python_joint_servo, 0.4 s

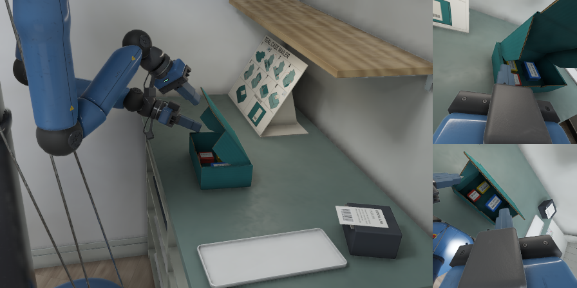R joints -47 -6 128 -30 -88 -18, 430 -1 251, 70 2 -71, 60 -55 58, 0. L joints 5 -21 96 78 -27 -73, 474 152 91, 87 -36 -33, -31 -93 21, 0. Torso joints 832. Base. Camera 159 -1195 735, 24 86 -45, 97 -25 5
right.servo_j([-0.828, -0.107, 2.242, -0.529, -1.537, -0.315])
right.gripper.move(0.000)
left.servo_j([0.087, -0.367, 1.669, 1.355, -0.466, -1.278])
left.gripper.move(0.000)
torso.move(0.832)
base.move(0.000, 0.000, 0.000)

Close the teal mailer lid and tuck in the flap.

right.servo_j([-0.846, 0.051, 2.160, -0.520, -1.674, -0.639])
left.servo_j([0.081, -0.352, 1.625, 1.398, -0.456, -1.327])
